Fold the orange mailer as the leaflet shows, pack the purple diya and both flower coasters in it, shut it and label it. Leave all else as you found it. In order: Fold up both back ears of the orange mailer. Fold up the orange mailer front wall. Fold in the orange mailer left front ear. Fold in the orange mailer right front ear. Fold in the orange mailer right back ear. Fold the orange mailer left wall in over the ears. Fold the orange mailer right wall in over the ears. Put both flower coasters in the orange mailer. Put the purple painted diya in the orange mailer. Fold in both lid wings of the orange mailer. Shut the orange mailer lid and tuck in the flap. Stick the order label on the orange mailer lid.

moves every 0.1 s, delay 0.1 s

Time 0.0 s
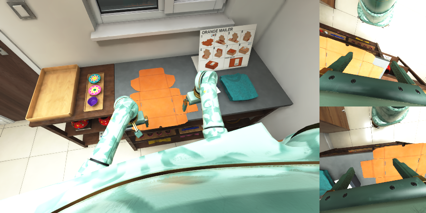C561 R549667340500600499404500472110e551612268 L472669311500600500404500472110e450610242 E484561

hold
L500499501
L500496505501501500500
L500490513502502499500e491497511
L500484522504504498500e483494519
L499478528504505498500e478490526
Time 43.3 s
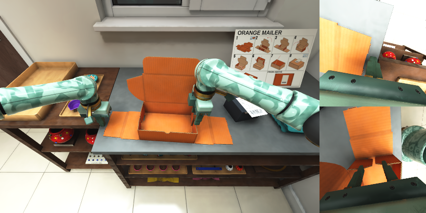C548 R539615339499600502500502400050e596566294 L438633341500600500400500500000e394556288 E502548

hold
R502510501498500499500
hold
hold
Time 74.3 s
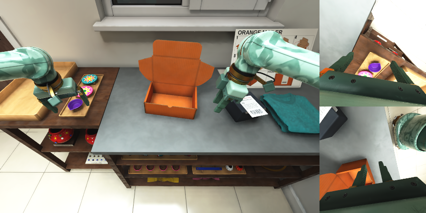C548 R554595337483598503484500401035e616547285 L416605341496599514405501468106e380534274 E502548

hold
R500500499500500500500
hold
L499499499
hold
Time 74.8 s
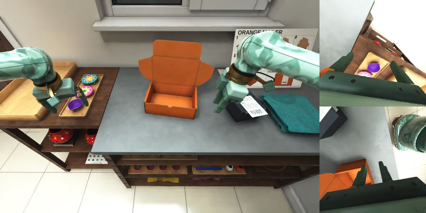C548 R554596337483598503484500401035e616547285 L415606341496599513405500468106e379534274 E502548

hold
hold
B501501499
B503502495
B507504490
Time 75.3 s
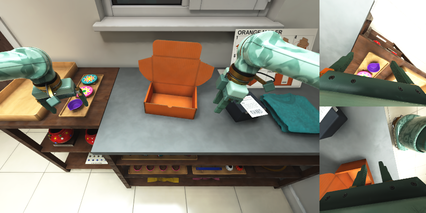C548 R554595337483598503484500401035e616547285 L415605341496599514405500468106e379534274 E502548

B512506485
B515508480
B518510476
B520511473
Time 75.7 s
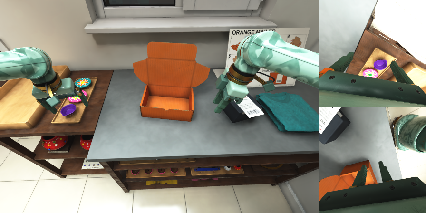C548 R554596336483598503484500401035e615547285 L415606341496599513405500468106e379534272 E502548

B522512470
B523513469
B524513468
B523512469
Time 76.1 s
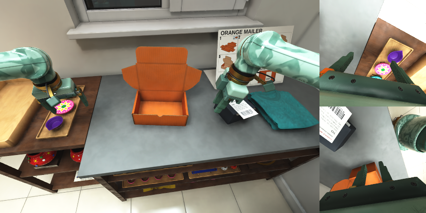C548 R554596337483598503484500401035e615547285 L415605341496599513405500468106e379534271 E502548

B522512470
B520511473
B517509477
L500499499 B514508481
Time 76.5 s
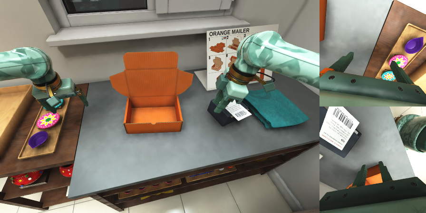C548 R554596336483598503484500401035e616547285 L415606341496599513405500468106e379533272 E502548

B511506486
B507504491
hold
hold
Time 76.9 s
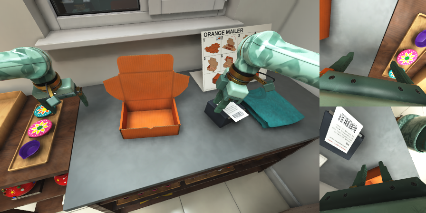C548 R554596336483598503484500401035e616547285 L415606341496599513405500468106e380533274 E502548

hold
L479502506500501500500
L457505513500503500500
L447506516500504500500
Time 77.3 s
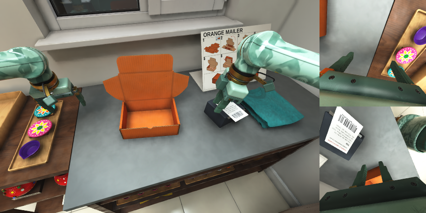C548 R554596337483598503484500401035e615547285 L409606343496599513405500469106e379534273 E502548

L447505516500504500500
L448505516500503500500
L449507516501503501500
L449512516501503501500
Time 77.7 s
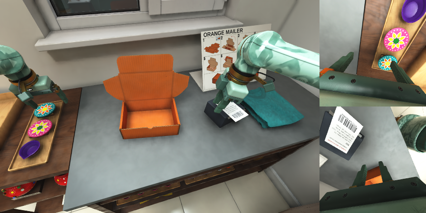C548 R554596337483598503484500401035e616547285 L387609349497599513403501474106e378538272 E502548

L451517515
L458519513
L466517510
L480510506
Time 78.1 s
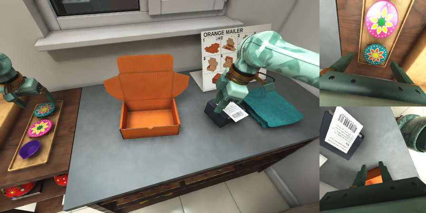C548 R554596337483598503484500401035e616547285 L368616355498599513403501476106e382544277 E502548

hold
L500499501
hold
L500502500
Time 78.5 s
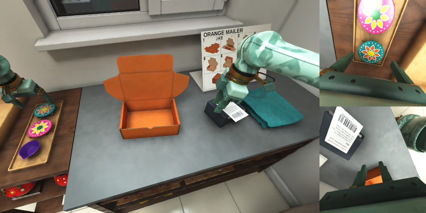C548 R554596337483598503484500401035e616547285 L365618356497599514403500476106e384546280 E502548

L502516503
L505528505500500501500
L504527505
L501518502
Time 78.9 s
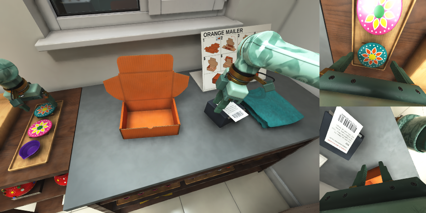C548 R554596337483598503484500401035e616547285 L366625358496599513403500476106e387550283 E502548

L499508500
L500502500
hold
hold
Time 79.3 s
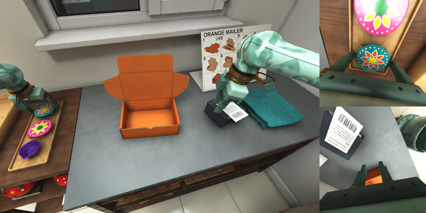C548 R554596337483598503484500401035e616547285 L366629358496599514403500476106e390553285 E502548

L500499499500500500477
hold
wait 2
L500499500500500500492
hold
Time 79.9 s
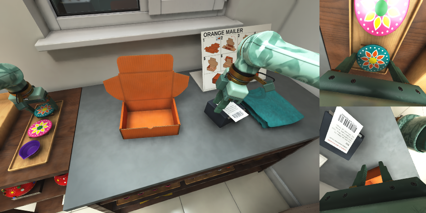C548 R554596337483598503484500401035e616547285 L366629358496599514403500476089e390553284 E502548

hold
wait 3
L501499501
L501498501
hold
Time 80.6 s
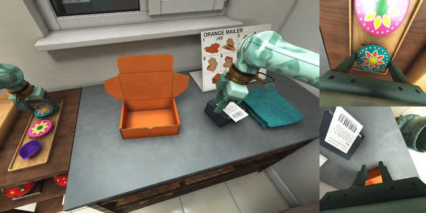C548 R554596337483598503484500401035e616547285 L366629358496599514403500476089e390553285 E502548

hold
hold
L504482489e480479484
L508468476
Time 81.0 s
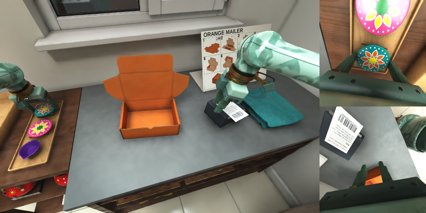C548 R554596336483598503484500401035e616547285 L366628358496599513403499476089e390553285 E502548

L513473458
L518490448
L518504449
L515509459
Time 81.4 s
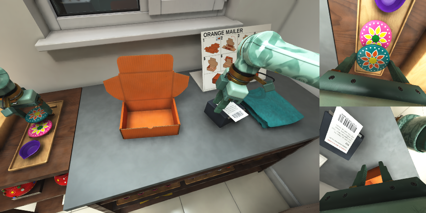C548 R554596337483598503484500401035e616547285 L373621339495599514403499476089e372542262 E502548

L509507476
hold
hold
hold
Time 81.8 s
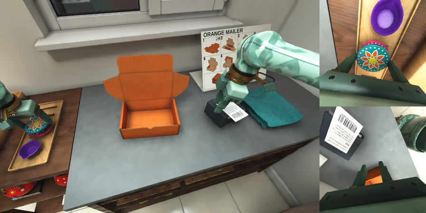C548 R554596337483598503484500401035e616547285 L375623333496599513403499476089e370542258 E502548

hold
L500499499
L499500498
hold
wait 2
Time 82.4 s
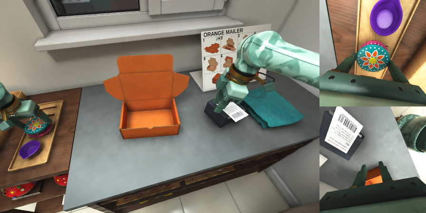C548 R554596337483598503484500401035e616547285 L375623332496599513403499476089e370543257 E502548

L500507499
L500513498
L500510498
L500503499500500500512
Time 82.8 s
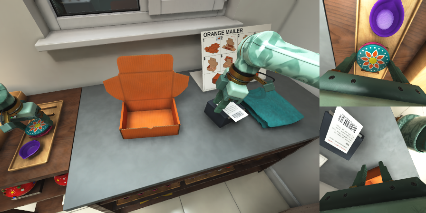C548 R554596337483598503484500401035e616547285 L375626332496599513403499476089e371543258 E502548

hold
hold
hold
L500500500
L500503500
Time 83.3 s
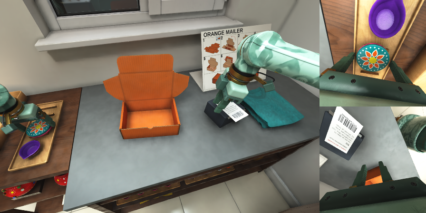C548 R554596337483598503484500401035e616547285 L375627332496599513403499476101e371544258 E502548

L500507500
hold
hold
L500499499
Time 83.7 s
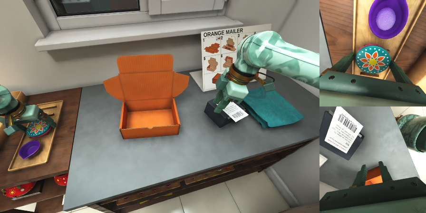C548 R554596337483598503484500401035e616547285 L375629332496599513403499476101e371544259 E502548

L500499499501500500481
hold
L500500500500500500500
hold
hold
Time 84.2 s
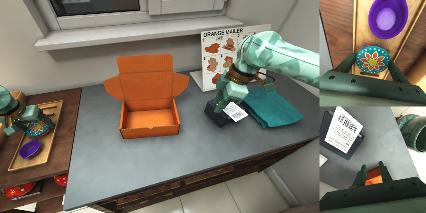C548 R554596337483598503484500401035e616547285 L375629332496599514403499476089e371544259 E502548

L500500499500500500490
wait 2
L501476500
L506454500
L523452502500501499500
L540466504500502499500e502488506
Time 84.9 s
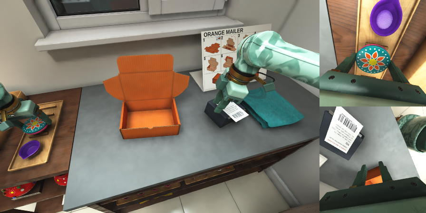C548 R554596336483598503484500401035e616547285 L376620332496599514403499476089e370542256 E502548

L553480506500502500500
L558490506500503500500
L560495505
L561496505500503499500
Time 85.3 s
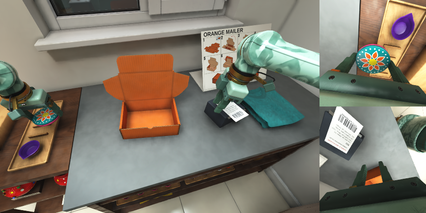C548 R554595336483598503484500401035e616547285 L395610334496599514402499479089e372538261 E502548

L560496505500503499500
L560496505500503500500e523492534
L559496505500503500500e526491534
L559496505e529493534
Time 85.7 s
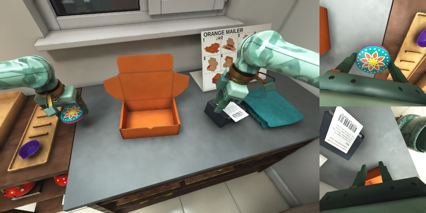C548 R554595336483598503484500401035e616547285 L421609337497599514402499483089e379536274 E502548

L560497505500502499500e532495533
L559497505500503499500e534495531
L560496505500503499500
L559496505500503499500
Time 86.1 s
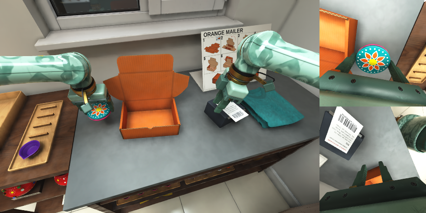C548 R554596337483598503484500401035e616547285 L446608340497599514401499486089e393534289 E502548

L559499505
L557503505
L550506504501501500500
L541506503
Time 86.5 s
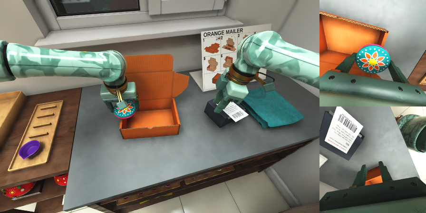C548 R554596337483598503484500401035e616547285 L471609342498599513401499489089e412533300 E502548

L524504502
hold
hold
hold
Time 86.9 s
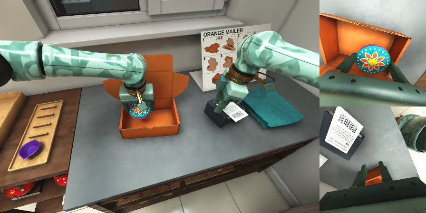C548 R554596337483598503484500401035e615547285 L482611343498599514401499490089e421535304 E502548

L499522503
L498544506
L498547506
L499536505
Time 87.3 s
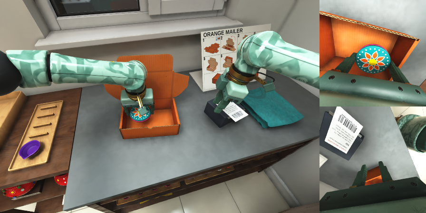C548 R554596337483598503484500401035e616547285 L482620345498599514401499489089e423541305 E502548

L499523502
L499513501500500500510
L499505501500500500506
L500497499
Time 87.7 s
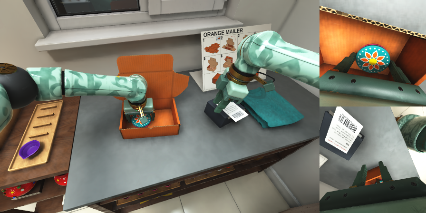C548 R554595337483598503484500401035e616547285 L481631346498599514401499489099e425549305 E502548

L501474496
L499450492e488465499
L492440488e480458495
L481445485e473462490
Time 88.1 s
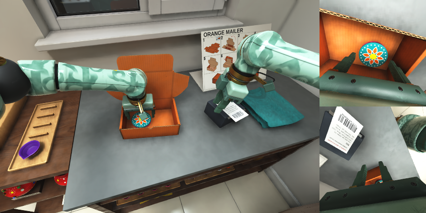C548 R554596336483598503484500401035e616547285 L481621345498599514401500489095e423542304 E502548

L463465482498499500500
L447484479496499500497
L439497478496499500500
L437501478496499500500
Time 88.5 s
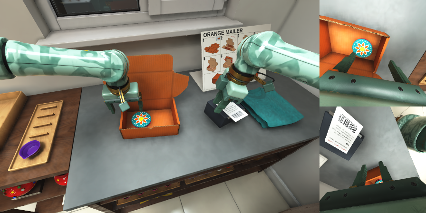C548 R554596337483598503484500401035e616547285 L464606337499599512401500489092e401531295 E502548

L438502479497499500500
L438503479497499500500
L437503479497499501500
L437503479496499501496
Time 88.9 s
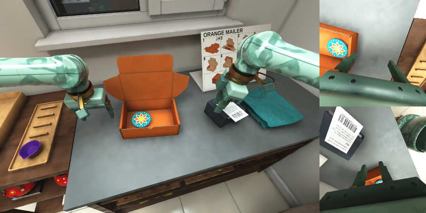C548 R554596337483598503484500401035e616547285 L442607329500600508401501487092e386533282 E502548

L437503478496499500500
L438504478497499500496
L438504478497499500500
L437505479497499501500
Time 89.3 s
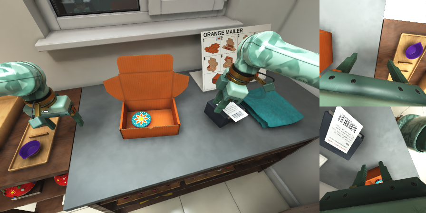C548 R554596337483598503484500401035e616547285 L413608319500600504401501486087e370538257 E502548

L438509479497499501500
L442514480
L449518483
L459519486
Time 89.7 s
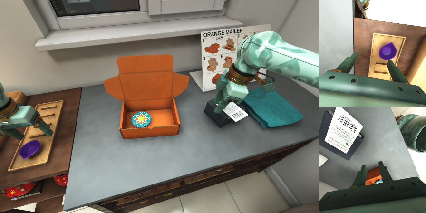C548 R554596337483598503484500401035e616547285 L391612312500600501401500485087e367541245 E502548

L477512492
L492504497
hold
hold
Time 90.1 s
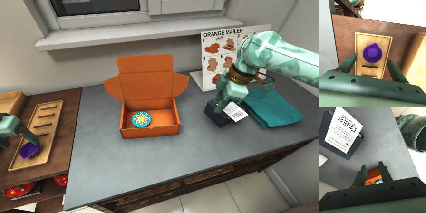C548 R554596337483598503484500401035e616547285 L380618308500600500401500485087e366542239 E502548

hold
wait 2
L501499500
hold
hold
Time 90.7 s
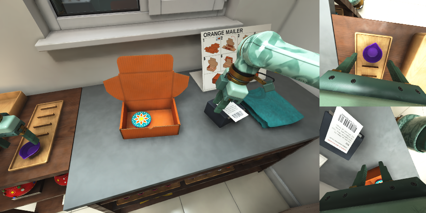C548 R554596337483598503484500401035e616547285 L380617308500600500401500485087e366542239 E502548

L500500500
hold
L500509500
L500524499499500500500
L500530499
L500523499
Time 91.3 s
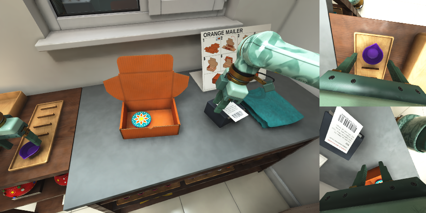C548 R554596337483598503484500401035e616547285 L380622308500600500401500485087e366542242 E502548

L500512499
L500504499
hold
hold
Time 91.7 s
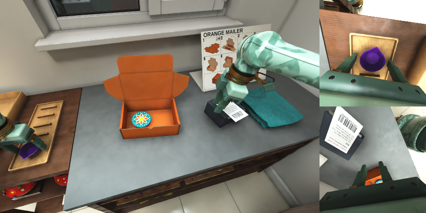C548 R554596337483598503484500401035e616547285 L380629308500600499401500485087e366543244 E502548

L500499500500500499475
hold
hold
hold
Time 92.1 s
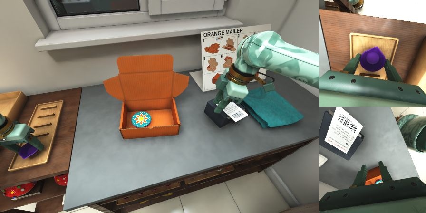C548 R554596337483598503484500401035e616547285 L380629308501600499401500485067e366543244 E502548

hold
L500500499500500501493
L500500499500500501504
L500500499500500500500
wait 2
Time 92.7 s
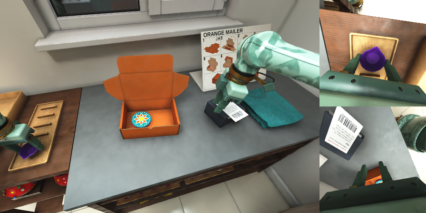C548 R554596337483598503484500401035e616547285 L380629308500600499401500485067e366543244 E502548

hold
L501476500
L505453501500501500500
L519448505500506500500
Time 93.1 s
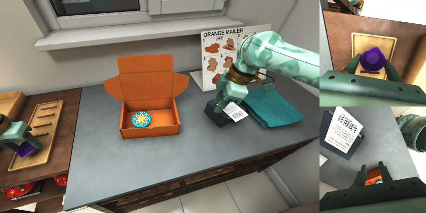C548 R554596337483598503484500401035e616547285 L381620308500600500401500485067e366542241 E502548

L535459509500512500500
L548472513500516500500e504492524
L555481514500519500500e508489534
L556484514500519499500
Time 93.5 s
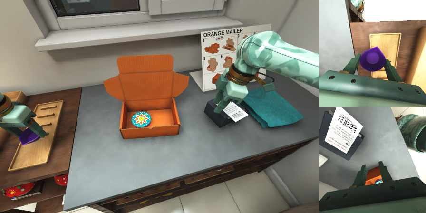C548 R554596337483598503484500401035e616547285 L396607312499600500400499503067e367540245 E502548

L556485514500519499500
L557485514500519499500
L557485514500520500500
L556487514500520500500
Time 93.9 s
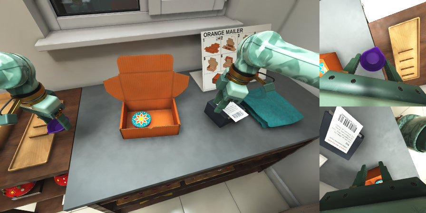C548 R554596337483598503484500401035e616547285 L419601319500600500405500531067e372535262 E502548

L557491515500519499500e531486543
L557497515500519499500e533492541
L557501515500520499500e537497540
L557505514500520499500
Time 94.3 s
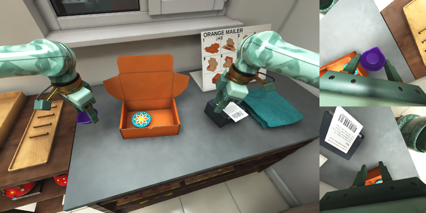C548 R554595337483598503484500401035e616547285 L443598325499600499418500557067e385530280 E502548

L557506514501519499500
L557508514501519499500
L557508515501520499500
L557508515501520499500
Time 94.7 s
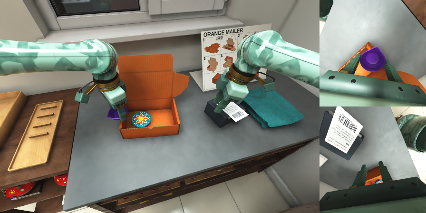C548 R554595336483598503484500401035e616547285 L468601331499600499438500578067e403532296 E502548

L556508515501518499500
L556509515501515500500
L555510515501511500500
L549510513501506499500
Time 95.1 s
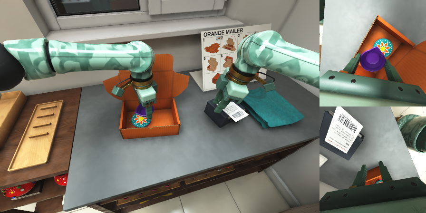C548 R554595336483598503484500401035e616547285 L492605338499600499459500591067e426536305 E502548

L540509510
L522505506
L507502503
hold
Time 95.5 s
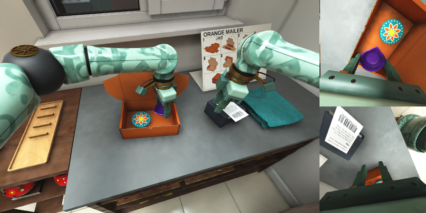C548 R554595336483598503484500401035e615547285 L506608341500600500463500593067e443541307 E502548

hold
L499499500
hold
L499512499
L499534499
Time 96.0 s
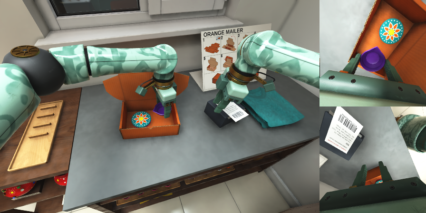C548 R554595336483598503484500401035e616547285 L505608342500600500462500593067e443541307 E502548

L499546498
L500541499
L500529499
L500518499
